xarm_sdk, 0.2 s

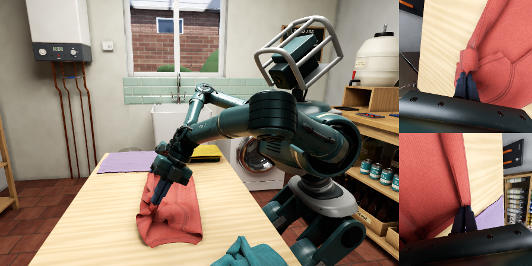R 550 -131 824, 67 2 -74, 74 2 67, 4. L 527 165 864, 49 18 -86, -84 -19 -51, 3. Base. Camera 491 795 1230, -13 -96 -26, -99 14 1
right.set_servo_cartesian([550.0, -130.8, 824.1, 138.0, 0.1, 91.6])
right.set_gripper_position(30)
left.set_servo_cartesian([527.0, 164.5, 863.8, -149.0, 3.0, -75.1])
left.set_gripper_position(23)
base.move(0.0, 0.0, 0.0)

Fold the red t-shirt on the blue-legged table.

right.set_servo_cartesian([549.9, -131.1, 824.2, 138.0, 0.1, 91.6])
right.set_gripper_position(48)
left.set_servo_cartesian([515.0, 164.2, 853.4, -145.4, 1.3, -72.0])
left.set_gripper_position(1)
base.move(-0.2, -0.1, 0.0)
